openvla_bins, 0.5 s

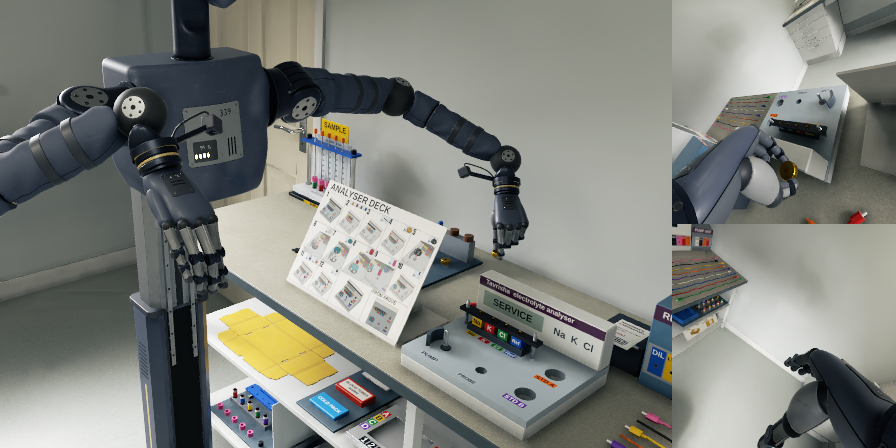R -194 58 974, -3 92 39, 65 31 -69, 96, tips 15 -12 123, 21 106 124, 4 106 125, -13 107 122, -28 104 102. L 388 66 1675, -3 92 39, 1 -39 92, 12, tips 16 -27 124, 15 -64 125, 6 -45 63, -10 -43 56, -22 -42 51. Base. Camera 894, 3 -92 -39

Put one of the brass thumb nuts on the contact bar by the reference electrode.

128 128 128 128 128 128 255 128 128 128 128 128 128 128 128 128 128 128 128 128 128 128 158 148 80 130 92 113 0 128 128 128 128 128 128 128 128 128 128 128 128 128 128 128 128 128 128
